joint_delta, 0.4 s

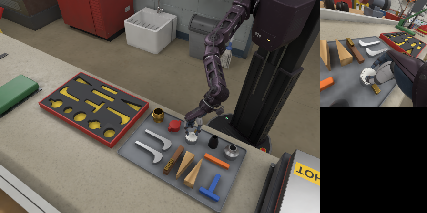R joints 71 -10 -91 48 31 -66 115, 633 133 54, 22 32 -92, 82 -57 0, 14, tips 14 20 105, 14 57 106, 5 36 59, -8 34 53, -18 33 48. Torso joints 740. Base. Camera 1075 555 849, -38 -57 -73, -83 56 0

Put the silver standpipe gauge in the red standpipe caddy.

R493495499486495509500534t499477500i499524500m500500504r500500503l500500502
